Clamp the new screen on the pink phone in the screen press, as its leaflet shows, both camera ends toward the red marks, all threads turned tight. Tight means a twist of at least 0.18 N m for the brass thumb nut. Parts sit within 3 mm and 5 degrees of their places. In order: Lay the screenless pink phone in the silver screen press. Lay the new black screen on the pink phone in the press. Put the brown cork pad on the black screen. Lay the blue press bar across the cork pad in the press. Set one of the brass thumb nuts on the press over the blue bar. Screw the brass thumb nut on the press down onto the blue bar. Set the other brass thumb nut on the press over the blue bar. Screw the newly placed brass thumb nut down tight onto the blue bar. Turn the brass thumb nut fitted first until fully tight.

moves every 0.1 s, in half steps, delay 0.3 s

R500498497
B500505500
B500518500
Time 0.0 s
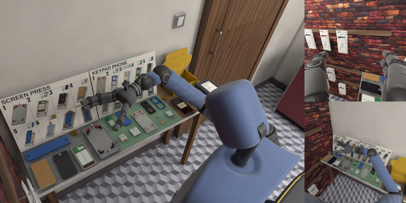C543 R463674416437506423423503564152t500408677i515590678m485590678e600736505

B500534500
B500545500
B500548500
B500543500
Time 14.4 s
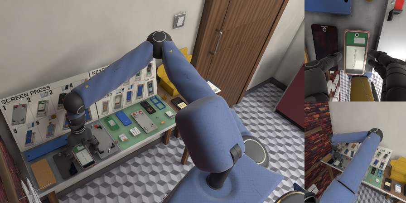C543 R436755423500600500579500562077t500450676i515549678m485550678e518631482

R500502497t500505496i500495496m500495497
hold
Rt500505495i500495495m500494495
Rt500504501i500497501m500497501
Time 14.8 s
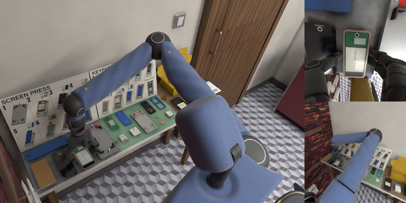C543 R436756423500600501579500562077t500450676i515549678m485549678e517631482

Rt500508501i500495501m500495501
Rt500510501i500493502m500494502
Rm500493500
Rt500510498i500492499m500492499
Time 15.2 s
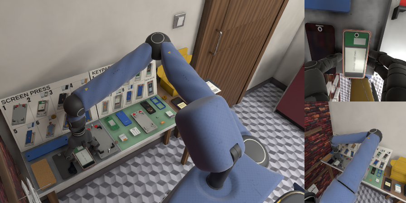C543 R435757423500600500579500562069t500453673i515545674m485545675e518631482

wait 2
R503484500
R505466507
R517448526500502500500
R531442546e557462520
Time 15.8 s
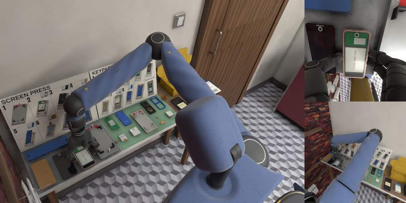C543 R436756423500600500579500562067t500454674i515544676m485544676e518631482

R547450568e573436516
R553466579500502500500e579442519
R552492577e574480528
R544514568e560510531
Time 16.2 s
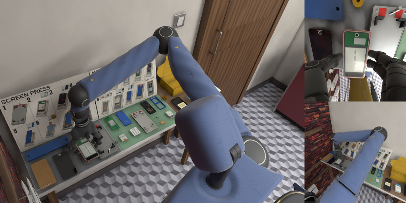C543 R442746433499600500579500561067t500454674i515544676m485544676e529621485

R530526548e537520522
R516522524
R506514505
R501504498
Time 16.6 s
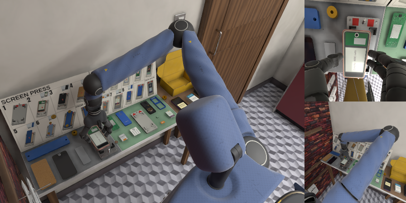C543 R451747447499600500580501560067t500455674i515544676m485544676e542620491

R501502496
hold
hold
hold
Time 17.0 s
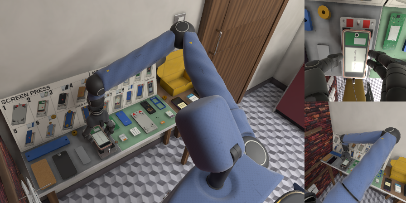C543 R452750449500600500580500560067t500455674i515544676m485544676e543621491

hold
R500504497
R501510498
R501512498500502500500
R501510498
hold
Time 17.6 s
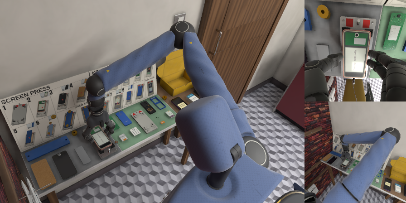C543 R452751448500600500580500560067t500455674i515544676m485544676e542622492

R500500497
hold
hold
hold
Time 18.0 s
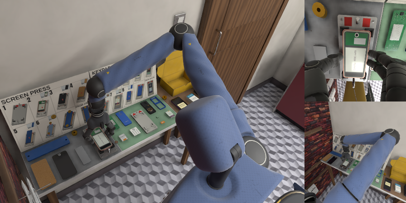C543 R452753449500600500580500559067t500455674i515544676m485544676e542623492

R500498497t500505499i500496499m500496499
Rt500501500i500499500m500500501
Rt500498502i500502502m500502502
Rt500497502i500503502m500503502
R500498497t500497502i500503502m500504502
hold
Ri500503501
